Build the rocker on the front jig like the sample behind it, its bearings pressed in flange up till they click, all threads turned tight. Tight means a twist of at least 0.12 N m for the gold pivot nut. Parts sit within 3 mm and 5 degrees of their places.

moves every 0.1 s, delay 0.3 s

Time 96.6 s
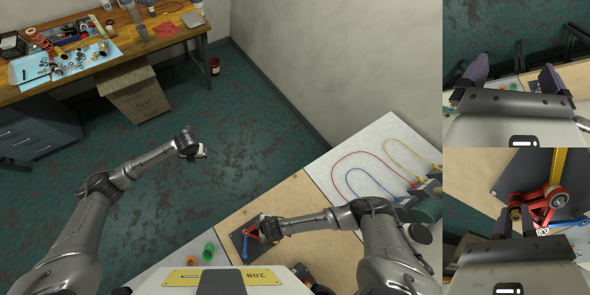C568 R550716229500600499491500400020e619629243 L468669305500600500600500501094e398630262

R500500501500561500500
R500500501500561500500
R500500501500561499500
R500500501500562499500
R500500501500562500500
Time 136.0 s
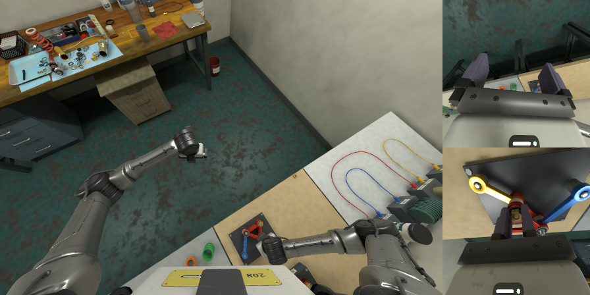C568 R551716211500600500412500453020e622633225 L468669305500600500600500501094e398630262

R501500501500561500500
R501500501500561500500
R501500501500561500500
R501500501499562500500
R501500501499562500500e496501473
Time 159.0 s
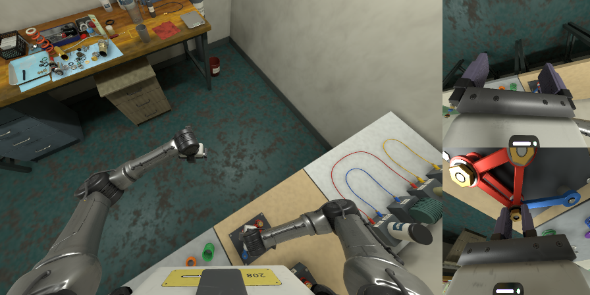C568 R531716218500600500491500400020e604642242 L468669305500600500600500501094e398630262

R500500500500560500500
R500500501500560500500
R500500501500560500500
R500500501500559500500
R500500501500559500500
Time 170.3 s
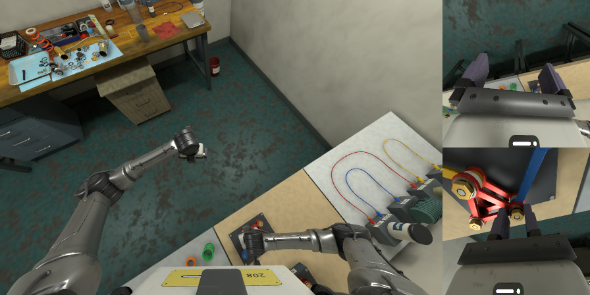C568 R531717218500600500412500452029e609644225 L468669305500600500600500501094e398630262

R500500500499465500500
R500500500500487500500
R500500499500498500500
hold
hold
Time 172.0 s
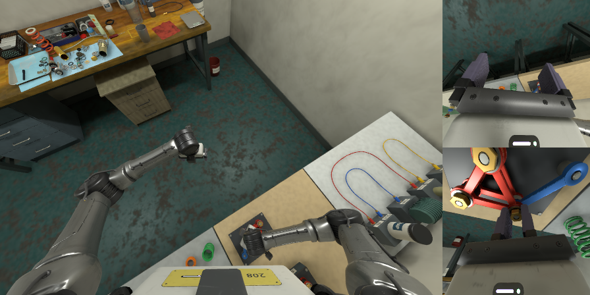C568 R532716217500600500440500420020e607643232 L468669305500600500600500501094e398630262

R500500502500560500500
R500500502500559500500
R501500502500559500500
R501500502500560500500e493502458
R501500501500559500500
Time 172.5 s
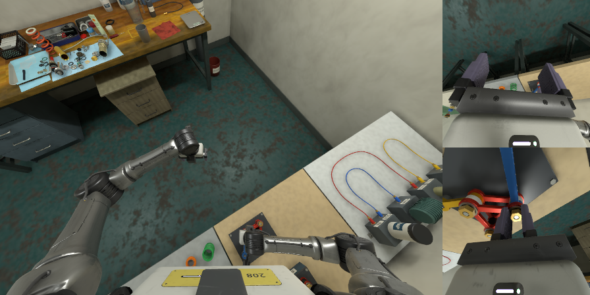C568 R531716217500600500401500517020e609646212 L468669305500600500600500501094e398630262

R501500501499559500500
R502500501499560500500
R502500501500560500500
R502500501499559499500
R502500500499559499500
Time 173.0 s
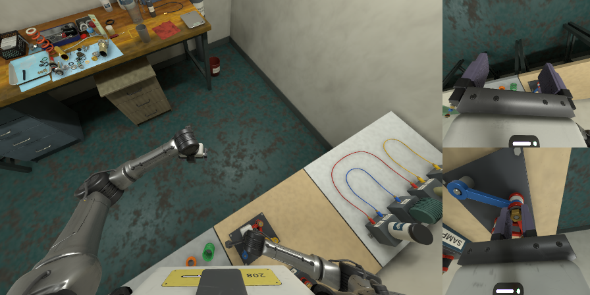C568 R531716218499600500468500595020e605647191 L468669305500600500600500501094e398630262

R502500500500559500500
R502500500500559500500
R501500500499559500500
R501500499499559500500
R501500499499559500500
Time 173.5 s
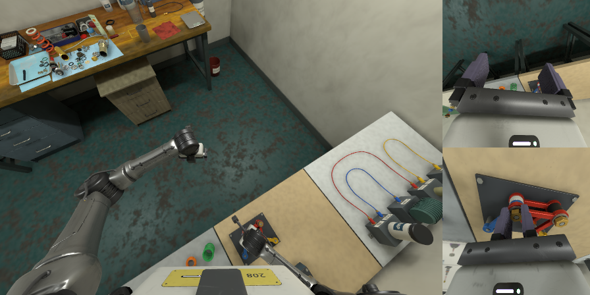C568 R531716218499600500570500572020e592646169 L468669305500600500600500501094e398630262

R501500499499556500500
R501500499499550500500
R500500499499540500500
R500500499499530500500
R500500499499517500500
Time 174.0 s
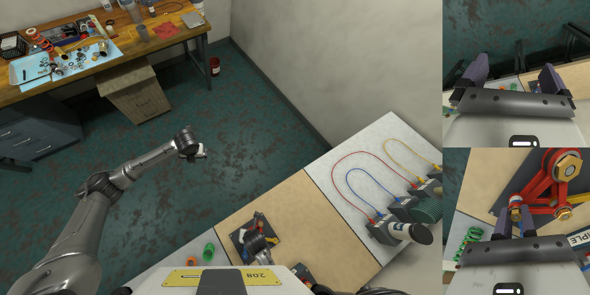C568 R531717218500600500596500474020e567641150 L468669305500600500600500501094e398630262

R500500500500507500500
hold
hold
R501500500500500500500
hold
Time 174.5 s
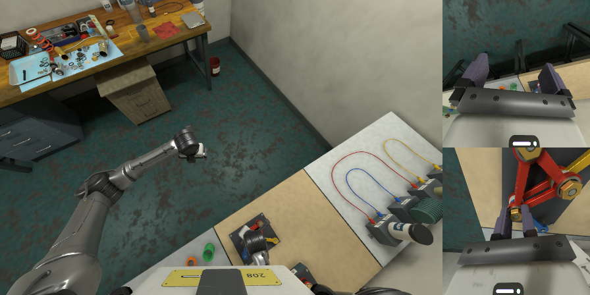C568 R531717218500600500576500435021e553638146 L468669305500600500600500501094e398630262

hold
hold
R501500500500500500511
hold
hold
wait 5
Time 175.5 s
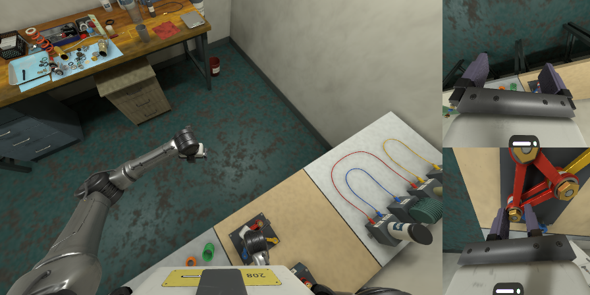C568 R532717217500600500575500434032e553638146 L468669305500600500600500501094e398630262

hold
hold
R499490500500501500500
R500479501500501500540
R504465503500500500540
R511456506500500500540
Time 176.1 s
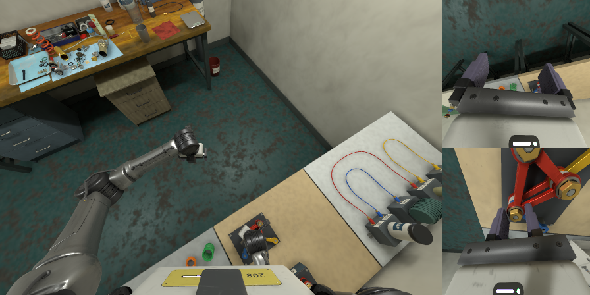C568 R532716218500600500575500434032e553638146 L468669305500600500600500501094e398630262

R518455511500500500540
R523460513500500500540
R523468514500500500540
R519475511500500500540e512506506
R513483508500500500537
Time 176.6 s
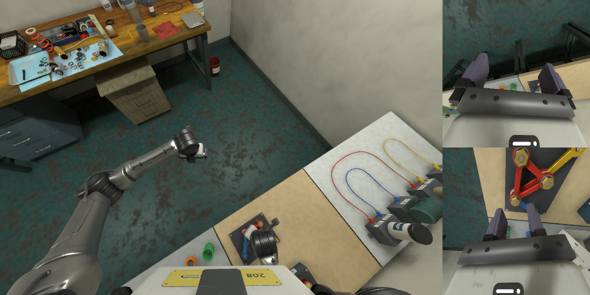C568 R537696221500600500575500434043e553634142 L468669305500600500600500501094e398630262

R508489505
hold
hold
hold
R500500500
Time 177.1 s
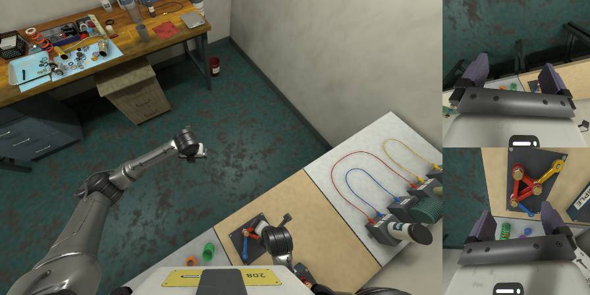C568 R544686225499600500575501434088e558637144 L468669305500600500600500501094e398630262

hold
hold
hold
hold
hold
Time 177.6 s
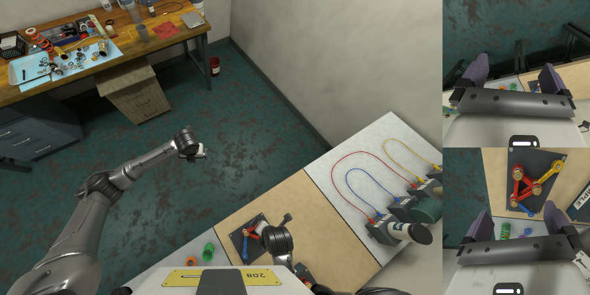C568 R544686225500600500575500434094e558637145 L468669305500600500600500501094e398630262

hold
hold
hold
hold
hold
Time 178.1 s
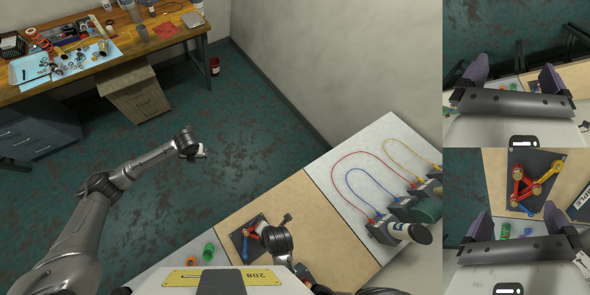C568 R544686225500600500575500434094e558637145 L468669305500600500600500501094e398630262

done
